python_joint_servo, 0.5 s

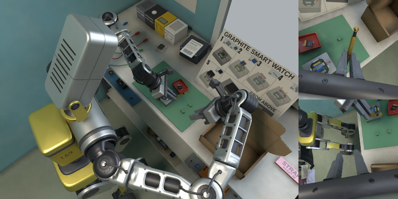R joints 103 53 -88 87 -44 103 123, 401 -204 243, -39 48 -79, 92 26 -30, 26. L joints 96 25 -98 121 -124 62 -106, 420 -41 125, 48 -42 -77, -57 -82 9, 8. Torso joints 303. Base. Camera 90 -458 1017, 22 45 -86, 85 -52 -5
right.servo_j([1.801, 0.919, -1.542, 1.510, -0.761, 1.792, 2.151])
right.gripper.move(0.026)
left.servo_j([1.682, 0.444, -1.716, 2.113, -2.156, 1.075, -1.856])
left.gripper.move(0.008)
torso.move(0.303)
base.move(0.000, 0.000, 0.000)

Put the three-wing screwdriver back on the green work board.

right.servo_j([1.814, 0.979, -1.533, 1.510, -0.760, 1.856, 2.123])
left.servo_j([1.676, 0.261, -1.683, 1.828, -1.876, 1.234, -1.781])
left.gripper.move(0.000)
